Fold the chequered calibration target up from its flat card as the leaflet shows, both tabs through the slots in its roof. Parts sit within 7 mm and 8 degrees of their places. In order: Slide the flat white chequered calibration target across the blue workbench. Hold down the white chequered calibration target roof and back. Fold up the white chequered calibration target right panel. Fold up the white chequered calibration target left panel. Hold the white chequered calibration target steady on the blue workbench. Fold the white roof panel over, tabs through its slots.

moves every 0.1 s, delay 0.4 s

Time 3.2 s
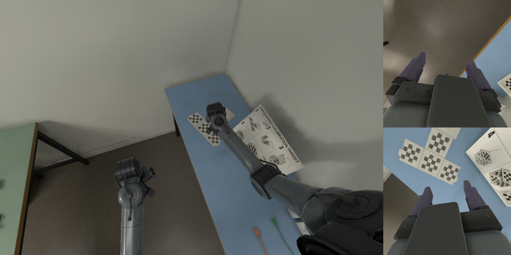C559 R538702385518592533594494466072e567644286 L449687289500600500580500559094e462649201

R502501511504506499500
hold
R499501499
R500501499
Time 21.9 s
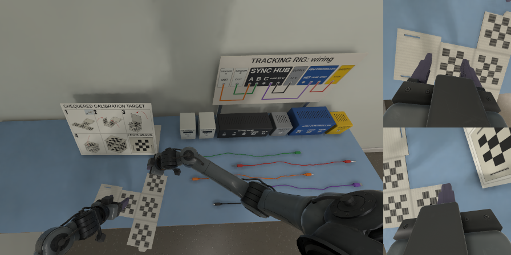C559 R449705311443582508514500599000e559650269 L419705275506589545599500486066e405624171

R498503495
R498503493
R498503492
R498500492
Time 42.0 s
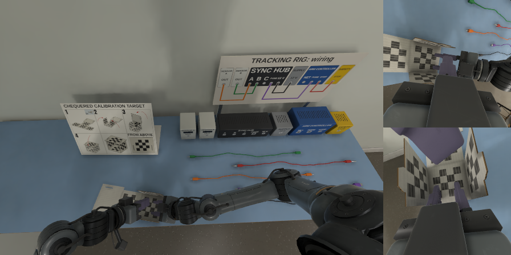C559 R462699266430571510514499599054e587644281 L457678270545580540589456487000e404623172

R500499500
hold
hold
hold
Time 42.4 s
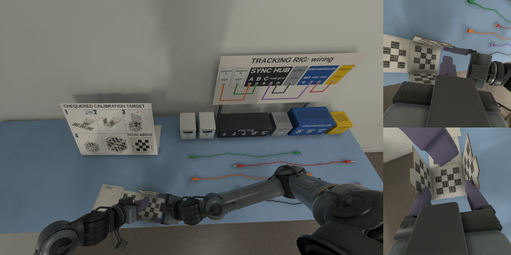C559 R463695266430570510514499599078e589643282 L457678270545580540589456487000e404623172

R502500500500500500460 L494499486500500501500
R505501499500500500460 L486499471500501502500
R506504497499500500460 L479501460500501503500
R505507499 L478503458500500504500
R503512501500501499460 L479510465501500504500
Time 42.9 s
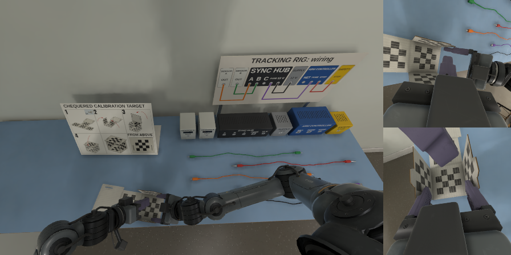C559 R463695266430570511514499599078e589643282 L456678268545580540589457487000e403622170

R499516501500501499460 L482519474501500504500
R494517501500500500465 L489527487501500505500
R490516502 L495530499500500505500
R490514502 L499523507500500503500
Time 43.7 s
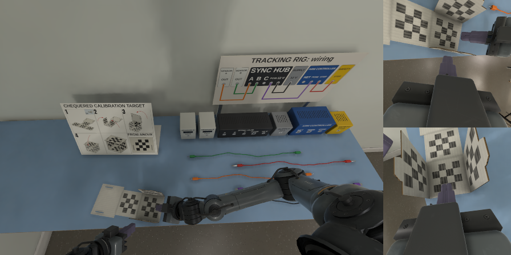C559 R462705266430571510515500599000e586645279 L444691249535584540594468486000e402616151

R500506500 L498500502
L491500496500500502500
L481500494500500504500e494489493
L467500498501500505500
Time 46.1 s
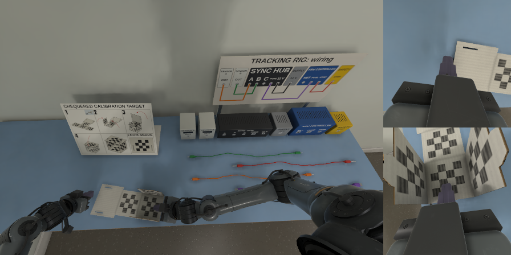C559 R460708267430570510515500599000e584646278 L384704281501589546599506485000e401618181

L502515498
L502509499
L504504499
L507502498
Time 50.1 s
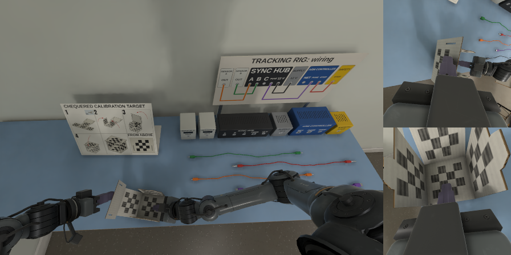C559 R459708267429569510515500599000e584646278 L433668274544580540589457489000e399615173

L532519495
R504508499500500497540 L523516497
R502502499500499497540 L511509498
R501493500500499498540 L504503499
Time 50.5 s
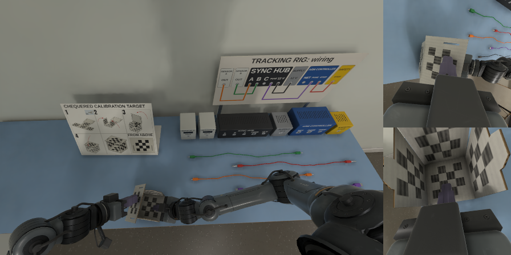C559 R459708267429569511515500599000e584646278 L454673271544580540589456489000e404622173

R508482500499499499540e509494509
R516474499499499500540e518491511
R517477500500500500540e517492507
R511482498500500500540
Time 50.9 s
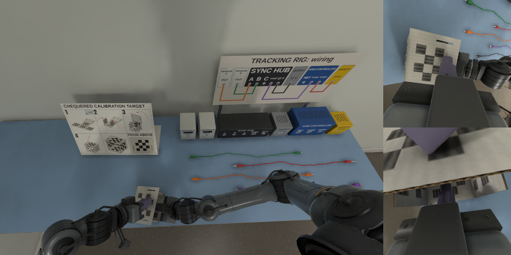C559 R460707267430571510514500599000e584646279 L460677271544580540589456489000e406625173

R504487499500500500534
R501492500
hold
hold
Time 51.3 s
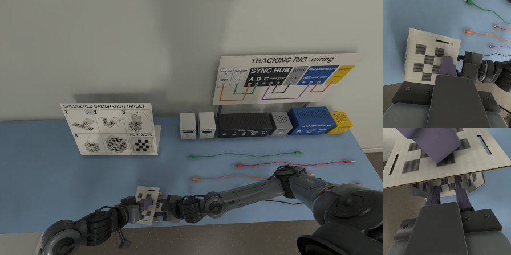C559 R465698266430571509513500599051e591643282 L460677271545580540589456489000e406625173

hold
R511500498 L499501500
R521500499 L498501500
R519500510
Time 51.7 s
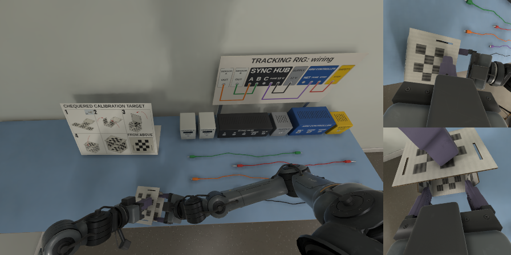C559 R466695266430571509513500599078e591642283 L460677271545580540589456489000e406625173

R506500520
R490500518
R480500508
R484500496
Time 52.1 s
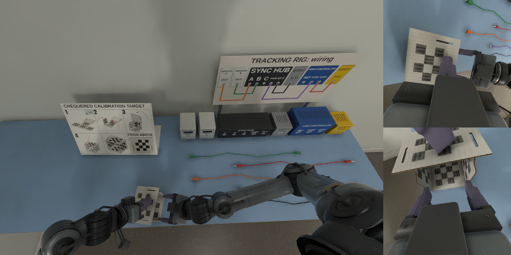C559 R472695267430571509513501599078e597640284 L459678271545580540589456489000e406625173

R494500492
R501501494
R501500498
R502500504
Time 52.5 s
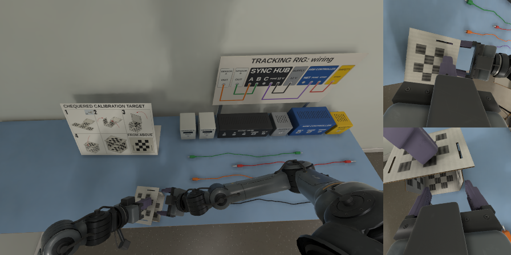C559 R466695271430571509513500599078e593641285 L459677271544580540589456489000e406625173

R505500508
R513500504
R517500497
R511500486e508498498 L501500500
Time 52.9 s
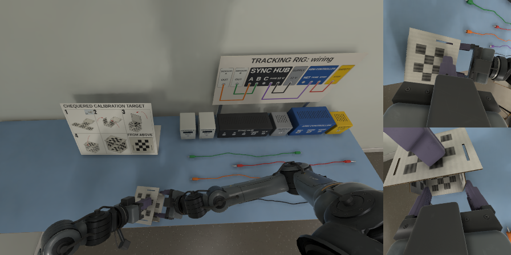C559 R467695271430571509513500599078e593641285 L459678271545580540589456489000e406625173

R501500480 L502500500
R493500486
R490501496
R487503502
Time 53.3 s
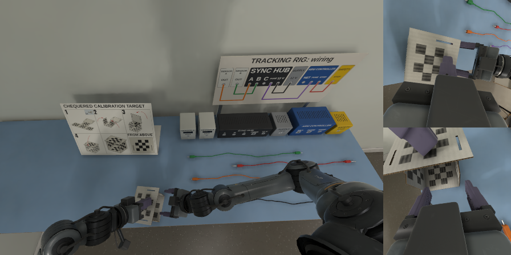C559 R472695269430571509513500599078e597639285 L459678271545580540589456489000e406625173

R486504502
R491501501
R497496500
hold
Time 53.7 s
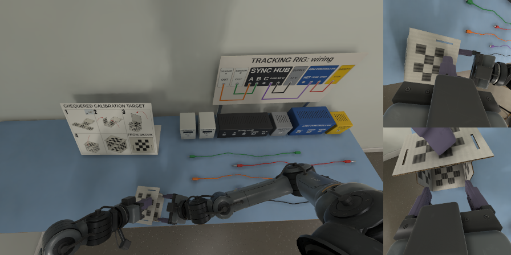C559 R468696266430571509513500599078e593642283 L460677271545580540589456489000e406625173

R501499500
hold
hold
R500500500500500500504
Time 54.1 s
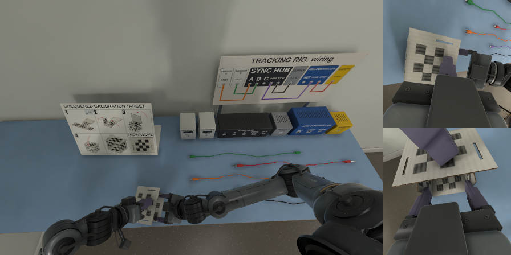C559 R466695266430571509513500599078e591642283 L460677271545580540589456489000e406625173

hold
hold
hold
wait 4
R500500500500500500503
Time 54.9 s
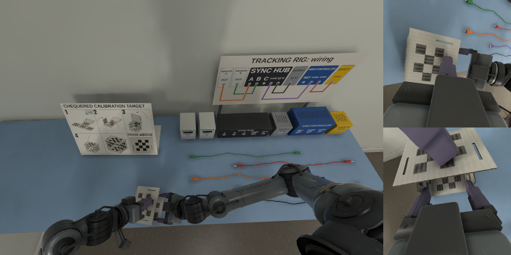C559 R466695266430571509513500599082e591642283 L460677271545580540589456489000e406625173

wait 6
R500500500500500500490
R500500500500500500493
hold
hold
hold
hold
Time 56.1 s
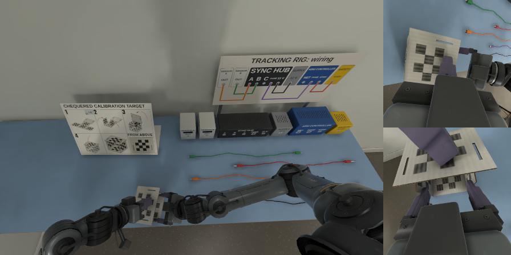C559 R466695266430571509513500599085e591642283 L460677271545580540589456489000e406625173

R500501500
R500504501
R500503502
R500498501
R500496500
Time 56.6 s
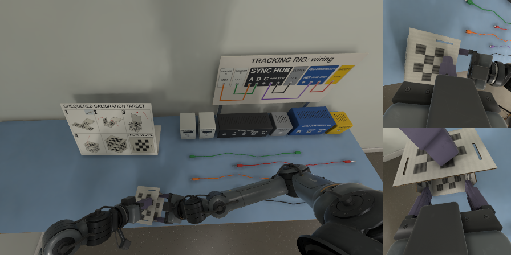C559 R466695266430571509513500599078e591642283 L460677271545580540589456489000e406625173

hold
hold
hold
R500500500500500500504
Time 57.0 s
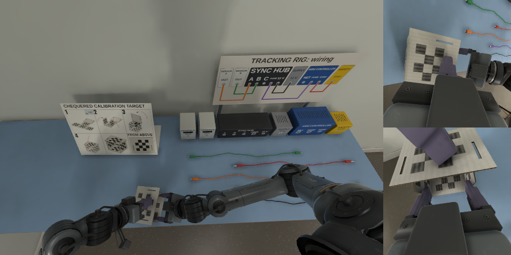C559 R466695267430571509513500599078e591642283 L460677271545580540589456489000e406625173

hold
hold
hold
hold
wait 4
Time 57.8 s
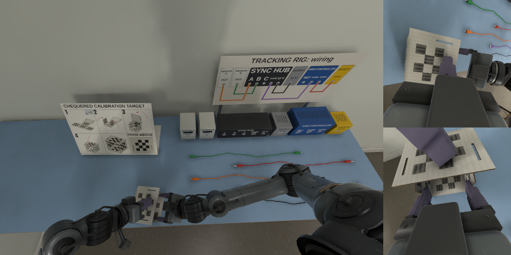C559 R466695267430571509513500599082e591642283 L460677271545580540589456489000e406625173

hold
R500500500500500500503
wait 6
L500502500
L501504500
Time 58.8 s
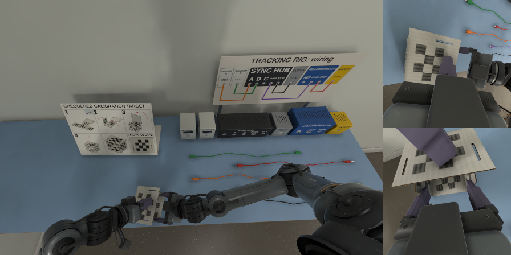C559 R466695267430571509513500599085e591642283 L460677271545580540589456489000e406625173

L501505500
L501506500
L501506499
L502506499
L501506500
L501505500
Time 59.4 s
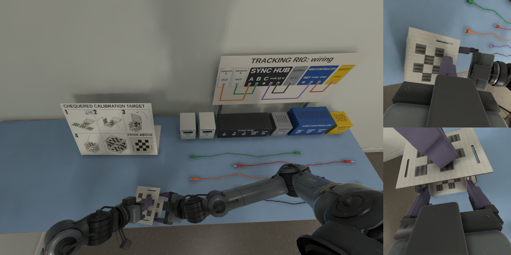C559 R466695267430571509513500599085e591642283 L460679271545580540589456489000e407626173

L501505500
L501506500
L501506500
L501505500
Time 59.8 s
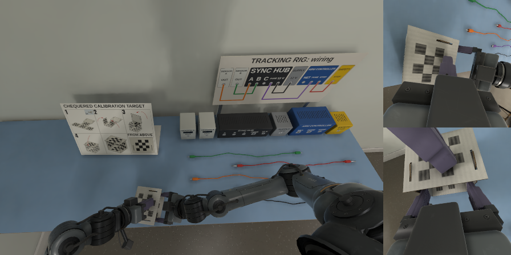C559 R466695267430571509513500599085e591642283 L461682270545580540589456489000e408627172

L501505500
L501505500
L501500500
hold
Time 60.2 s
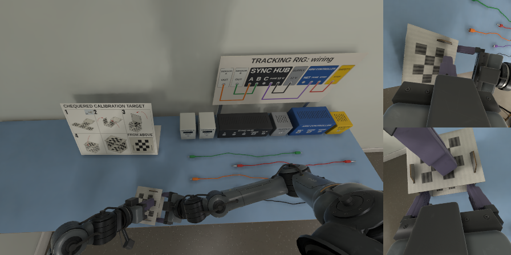C559 R466695267430571509513500599085e592642283 L461684271545580540589456488000e408628172

hold
hold
hold
hold
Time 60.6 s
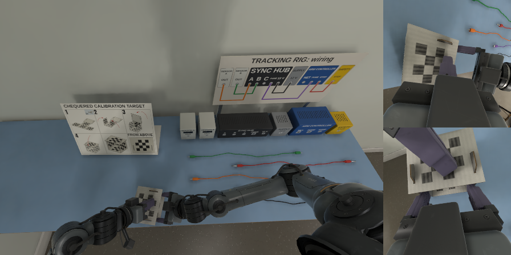C559 R466695267430571509513500599085e592642283 L461684271545580540589456489000e408628172

R504500500500500500490 L501496500
R509499499 L500490500500500500540
R519493497 L495478501500500500540
R527486496500500500510 L489468502500500500540
R529475496 L485463502500501500540
R525467497 L485464502500501500540
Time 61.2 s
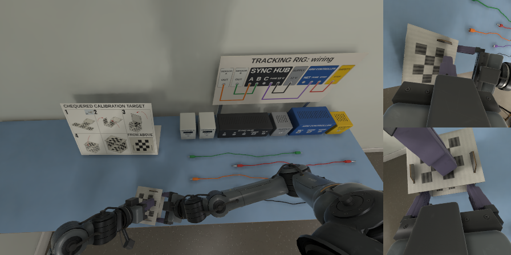C559 R467695267430571509514500599085e593641283 L461682270545580540589456489000e408627172

R517465498 L488470502500500500540e486481505
R510469499 L492479501500500500540e486480504
R505477499 L495487501500500500532e491487503
R503486500 L497493501
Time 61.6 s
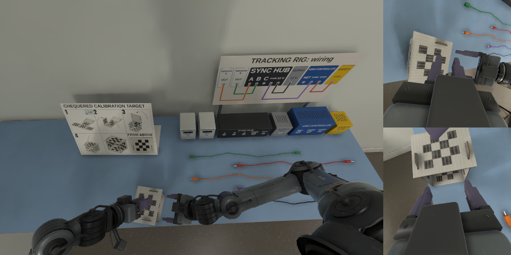C559 R478686265430571509513500599075e604635285 L456668271545580540589456488041e402621174

R502493500
hold
hold
hold
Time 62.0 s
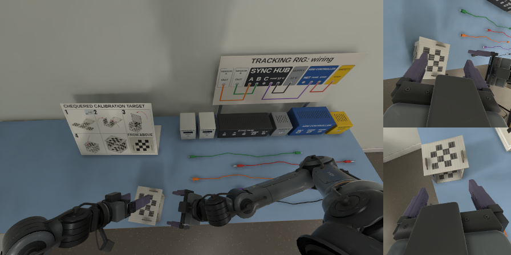C559 R483674264430571509514500599094e607632287 L453660272544580540589456488094e398615176

hold
hold
hold
hold
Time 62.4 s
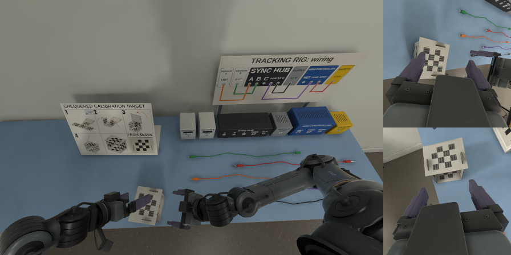C559 R483673264430571509514500599094e607632288 L453660272544580540589456488094e398615176

hold
hold
hold
hold
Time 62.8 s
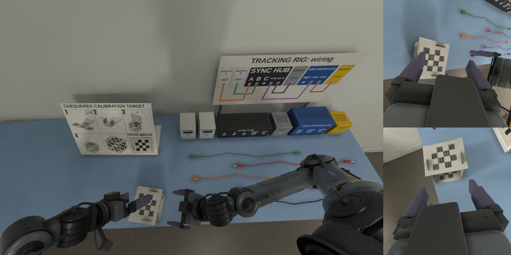C559 R483673264430571509514500599094e607632288 L453660272544580540589456488094e398615176

hold
hold
hold
hold
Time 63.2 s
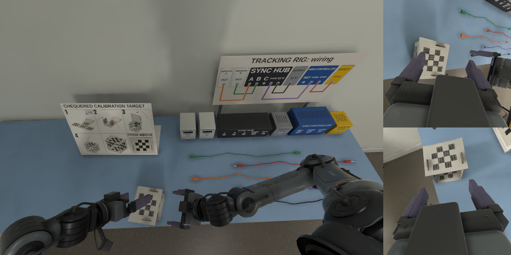C559 R483673264430571509514500599094e607632288 L453660272544580540589456488094e398615176

done
